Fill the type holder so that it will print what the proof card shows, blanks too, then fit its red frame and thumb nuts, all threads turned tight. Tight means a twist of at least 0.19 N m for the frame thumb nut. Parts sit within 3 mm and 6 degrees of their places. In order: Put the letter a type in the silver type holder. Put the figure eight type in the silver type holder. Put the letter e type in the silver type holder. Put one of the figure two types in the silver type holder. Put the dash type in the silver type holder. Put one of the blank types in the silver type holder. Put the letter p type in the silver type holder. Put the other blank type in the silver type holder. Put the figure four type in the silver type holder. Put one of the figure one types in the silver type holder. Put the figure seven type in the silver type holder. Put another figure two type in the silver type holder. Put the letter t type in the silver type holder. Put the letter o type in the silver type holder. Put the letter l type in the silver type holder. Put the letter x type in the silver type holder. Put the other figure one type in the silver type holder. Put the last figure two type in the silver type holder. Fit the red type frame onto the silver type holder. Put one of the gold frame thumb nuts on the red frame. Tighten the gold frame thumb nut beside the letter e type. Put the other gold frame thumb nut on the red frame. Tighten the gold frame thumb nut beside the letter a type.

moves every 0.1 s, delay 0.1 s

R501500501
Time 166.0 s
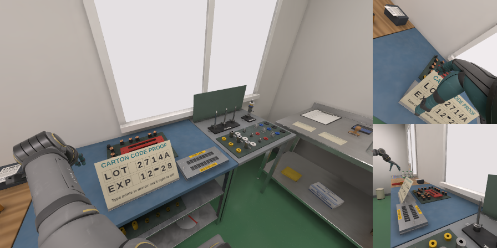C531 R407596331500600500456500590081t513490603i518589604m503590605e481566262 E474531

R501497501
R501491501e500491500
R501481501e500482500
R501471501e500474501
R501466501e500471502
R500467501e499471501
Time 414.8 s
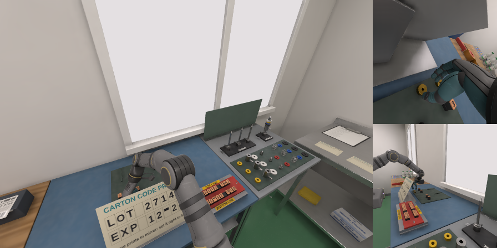C531 R432670349500600500441501419037t513515604i518564605m504565605e493585324 E474531

hold
R501509500
R501518500
R501524500
R501524501t500503500i500498500m500497500
R501519500t500505500i500492500m500492500
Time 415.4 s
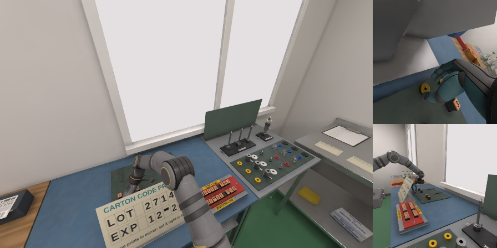C531 R432674349500600500441500419037t513515604i518564605m504565605e492587325 E474531

R501513500t500505500i500490500m500490500
Rt500505500i500496500m500495500
Rt500504500i500496500m500495500
Rt500504500
Rt500504500
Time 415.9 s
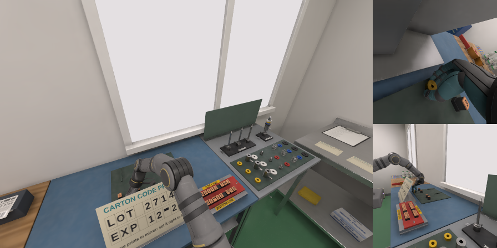C531 R432679349500600500441500419022t513521605i518556605m504556605e492589326 E474531

Rt500503499m500499499
Rt500509497i500495498m500497498
R501500501t501515496i500491497m500495498
R501495501t501515496m500494498e498497497
R501487501t501509498i499494499m500495499
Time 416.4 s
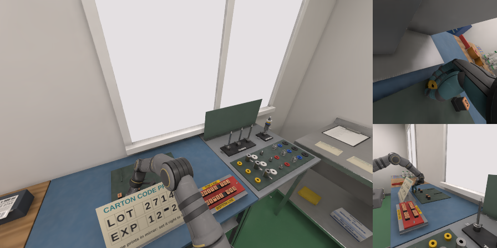C531 R432679349500600500441500419018t513524604i518554605m503555605e492589326 E474531

R500474500
R501463501
R508457505499501499500i500494498
R518457512498504498500
R533464522498507497500
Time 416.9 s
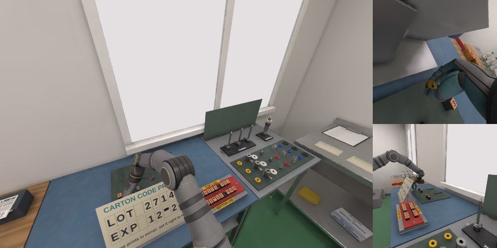C531 R433668349501600500441501419018t513524604i517554605m503555605e493584323 E474531

R546473531498511495500t500511497i500493498
R559481538498513495500t500513496i499492497m500494497
R567485541497516495500t501514496i499491497
R573487541497517496500t501515495i499490497m501493497
R575488539498519496500t501510498i500494499m501495499
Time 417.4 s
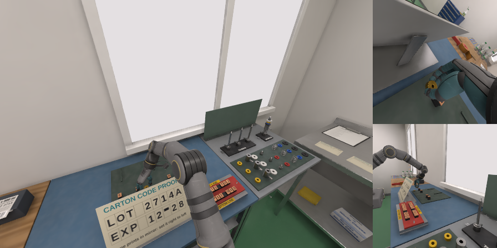C531 R452659361506600497429502429017t513524604i517553605m503554605e501578323 E474531

R578490536499520497500
R579492533499521498500e530492501
R582495530500521499500
R583497526500522500500t501509498i500495499
R584500521501522500500t500508498i500496499m500496499
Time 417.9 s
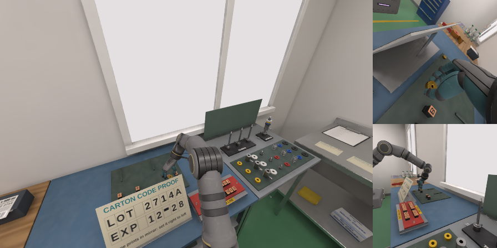C531 R481656374507600493413503451018t513523605i518553605m504554606e514575324 E474531

R585502517502522500500t500507499i500497499
R585505512502522500500t500505499i499498499m500497499
R586506509503523501500
R586507505503523501500t500504499i500499500
R586508502503522501500
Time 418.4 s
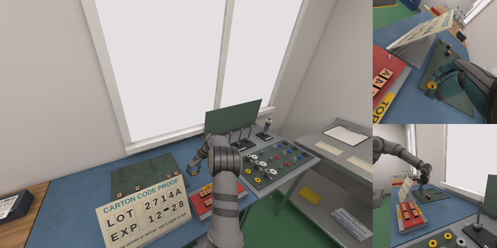C531 R514657380504600494402503479019t513522605i517553605m503554606e526574323 E474531

R585509498503521501500
R585510495503521501500t501505499i500498499
R585509494503521501500
R585509493503521501500
R581507493503519500500
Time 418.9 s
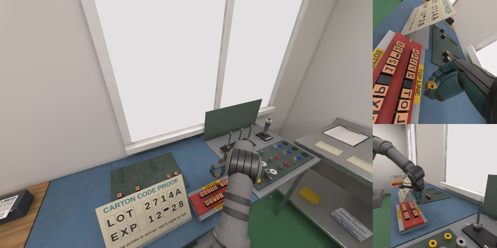C531 R546661379501600497400501507019t513522605i518553605m503554606e540575321 E474531

R574507493502517500500t500507498i499497499
R558505495502514500500t500508498e522515499
R542504497501510500500t500508498i499496499m500496498
R524502498501506500500t500509498m500495498
Ri500495499
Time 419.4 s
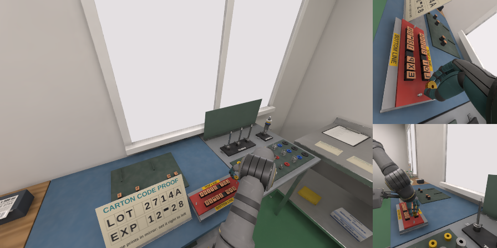C531 R571663377500600500404500527018t513523604i517553605m503554605e551581320 E474531

R504500500t500510498
hold
Rt500509498
Rt500508498i500496499
Rt499507498i500497499m500496499
Rt499506499i500498500
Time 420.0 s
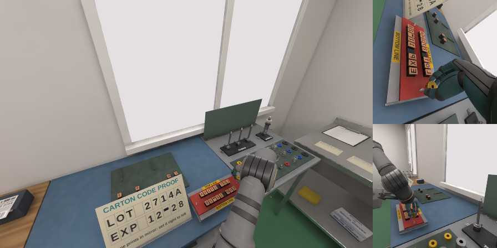C531 R573663377500600500404500529018t513523605i518553605m503554605e552582320 E474531

Rt499505499
R499499500
Rt500504499i500499499m501497499
hold
hold
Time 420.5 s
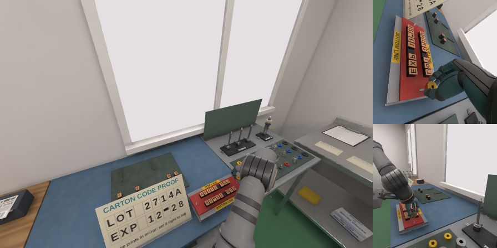C531 R573663377500600500404500529019t513522605i518553605m503554606e552582320 E474531

R499500501
Rt500506499i500498500m500496499
Rt500507498m500496498
R499504500502500499500t500508498i500497499
R498512500504500498500t500507498
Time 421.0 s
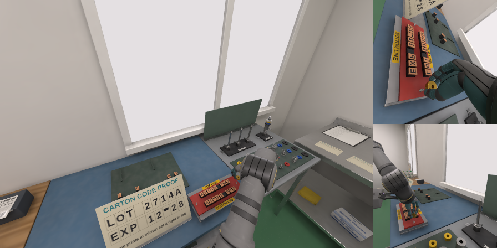C531 R572663377500600500404500529018t513523605i518553605m504554606e552582320 E474531

R497517499505500498500t500506499
R497519500504500498500t500508498m500495498
R498516500t501510497i499496499
R499512500
R500509500
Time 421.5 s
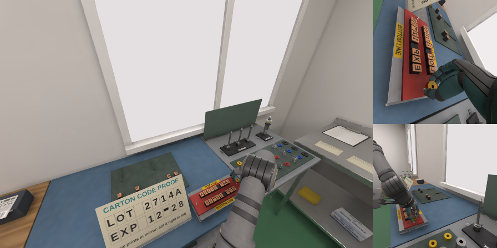C531 R572669377502600505404501529018t513523604i518553605m503554605e552582320 E474531

R500508500t500510498i500495499m501494498
R500508500t500511498i500494499
Rt500513497i500493498m500493498
Rt500514496i499492498
hold
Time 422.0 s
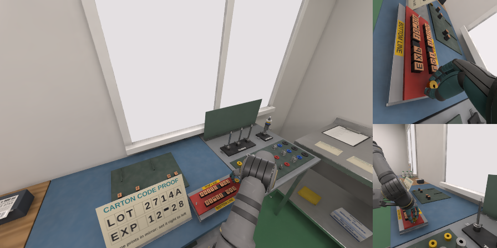C531 R572671377503600505404501529017t513524604i518552605m503554605e552583321 E474531

Rt500512497i500494498m501493498
Rt500511497
Rt500510497i500495498m501494498
R500501500t500509498i499496499
R500494500
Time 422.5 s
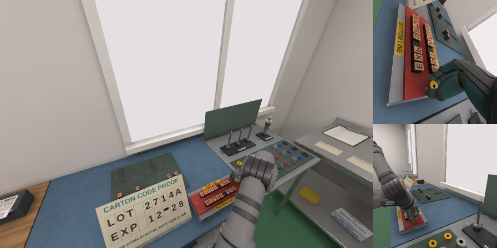C531 R572671377503600505404501529017t513524604i518552605m503554605e553583321 E474531

R500485500t500512497i499494499m500493498
R500477500t500513496i500493498
R499475500t499508498i500497499m500495498
R499482500t499507498i500498499
Rt499505499i500499500m501496499
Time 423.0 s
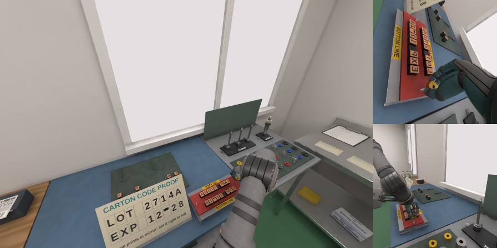C531 R572665377503600505404501529017t513524604i518552605m503554606e551580319 E474531

hold
hold
hold
R501507499503500502500t500504499i500499499m500496498
R502514497505500504500
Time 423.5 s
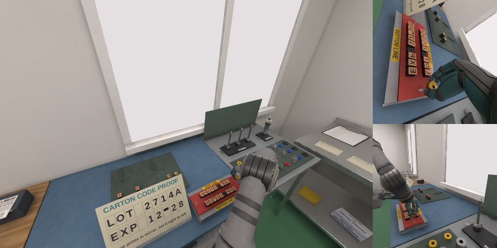C531 R572663377503600505404501529018t513523605i518553605m504554606e551579318 E474531

R502519497505500504500
R501518498t500505499
R500514500t500509498i500497500m500495499
R499511500t500510497i500496499m500495498
R500509501t500511497
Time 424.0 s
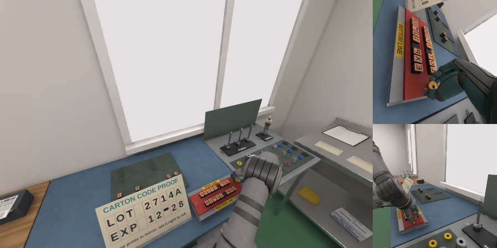C531 R572670376499600510404496528018t513523604i518552605m503554606e554582318 E474531

R500507500t500509498
R500505500t500508498i499497499
hold
hold
R500500500
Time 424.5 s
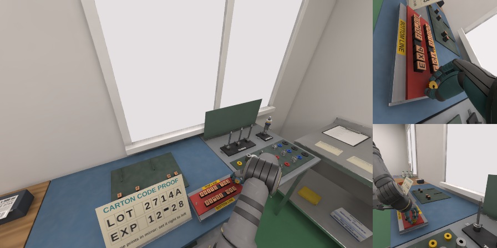C531 R572672376499600510404496528017t513524604i517552605m503555605e555583319 E474531

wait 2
R500500500500511500500t500504499i500498500m500497499
R499500501500522500500t500499500i501500500m500499500
R498500501500538500500t500501500i500499500m500499500
R497500502500548500500t500501500m500499500
R497500502500555500500i499499500
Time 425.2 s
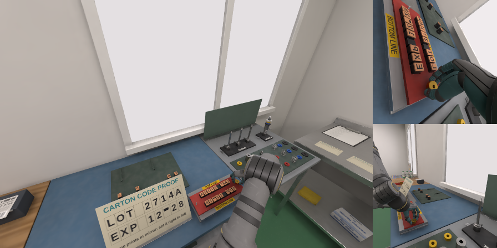C531 R572672377501599510413496550019t513522604i518553605m503555606e553580317 E474531

R497500503500558500500
R497500503500560500500e478472483
R498500503500559500500
R498500502500551500500t501504499
R499500501499541500500t501502499i500502499m500502500
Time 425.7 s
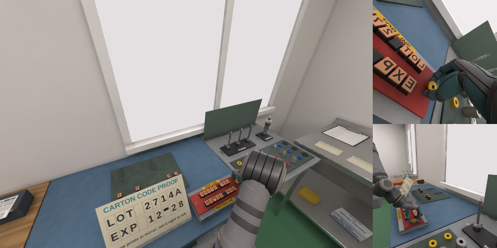C531 R571672378508599507472495596021t512521605i517552605m503555606e546569310 E474531

R499500500499526500500t502498499i500508499m500507499
Rt502496499i500510499m500508499
Rm500506499
R500499501500501501500t500498500i501503500m500502500
R502499502498500505500t499499501i501500501
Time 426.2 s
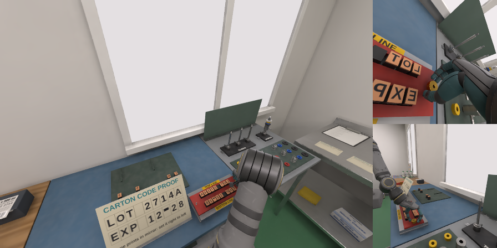C531 R571672378509600504502496600032t514518604i517562604m503562605e543565308 E474531

R504499503496500509500t499501501m500498500
R506500504496500509500t499502500i500501500m501500500
R505502505t500505500i500499500m501499500
R503502507t500502500m501500500
R500501509t500498500i500501500m500502500
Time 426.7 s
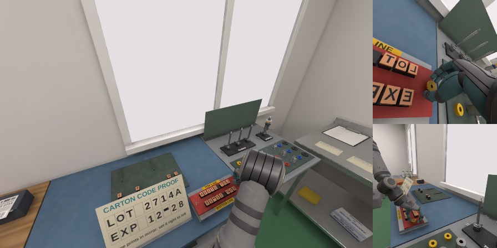C531 R572672379500600500502500600031t513519604i518562605m504561605e545567309 E474531

R495500511t500495500i500504500m500504500
R490500514
R488500516t500499499
R489500518
R494500519t501506500
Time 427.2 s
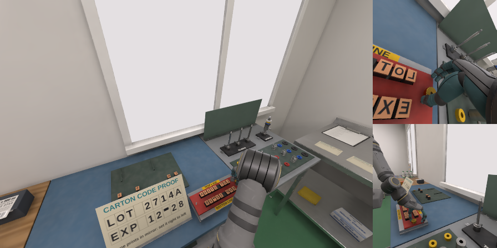C531 R570672383500600500502500600046t512507604i518565605m504565605e544568311 E474531

R501501519t500509500
R508500516t499510500
R514500512t497510500
R517500505
R518500499t495504500
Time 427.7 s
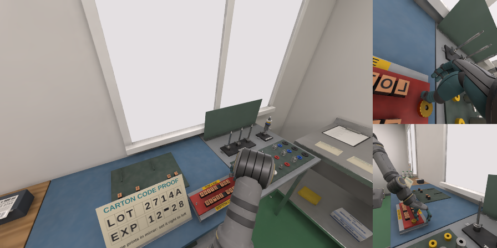C531 R571672388500600500502500600037t516516604i518565605m504565605e543571315 E474531

R516500492t495500500
R511500488t496498500
R505500484t497496500
R498500484t499495500
R492500486t501493500
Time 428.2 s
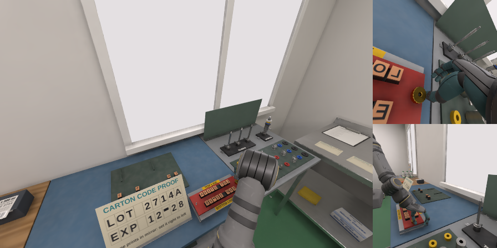C531 R576673385500600500502500600033t509520604i518565605m504565605e545571314 E474531

R486500489t503492500
R482500495t504492500
R480500501t506494501
R482500509t509497501
R485500514t509502501
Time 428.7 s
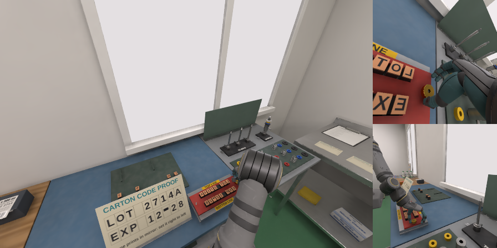C531 R572673382500600500502500600046t507507604i518565605m504565605e545568311 E474531

R493500518t508506501
R500500519t505509500
R508500516t502510500
R512500512t499508500
R516500505t497506500
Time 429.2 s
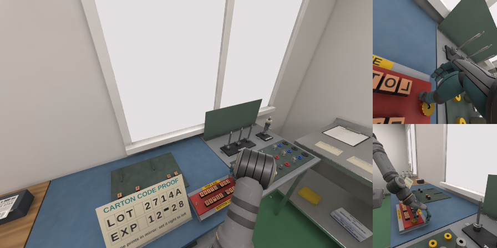C531 R571673388500600500502500600040t519512604i518565605m504565605e544570314 E474531

R517499499t495503500
R515500492t494501500
R512500487t493498500
R505500483t493496500
R499501482t494493500
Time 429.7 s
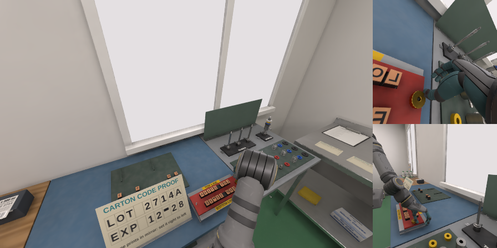C531 R576673386500600500502500600032t514521604i518565605m504565605e545572314 E474531

R492501484t497490500
R486501488t500489501
R482500494t502490501
R481500501t505493501
R482500508t507496501
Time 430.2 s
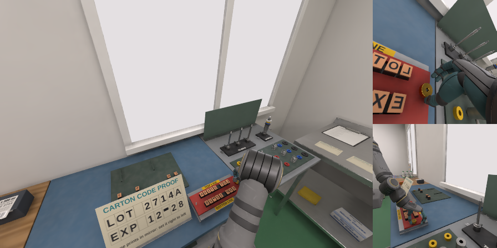C531 R573673382500600500502500600043t505510604i518565605m504565605e545569311 E474531

R485500514t509500501
R492500517t509505501
R499500518t507509500
R507500516t504512500
R512500512t500513499
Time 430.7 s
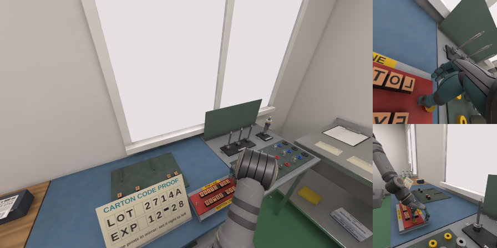C531 R570673386500600500502500600048t517505605i518565605m504565605e544570313 E474531

R516500506t497512499
R518500500t495508499
R516500493t493504500
R512500487t493500500
R505500484t494497501
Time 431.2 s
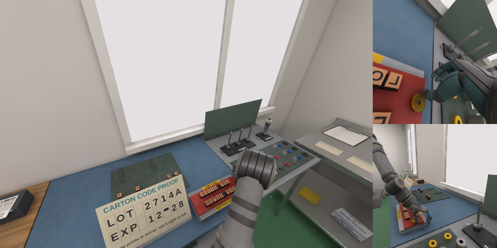C531 R575673387500600500502500600033t515520603i518565605m504565605e545572315 E474531

R498500483t496495501
R491500485t497492501
R486500487t500490501
R484501487t503490501
R484500488t506491501
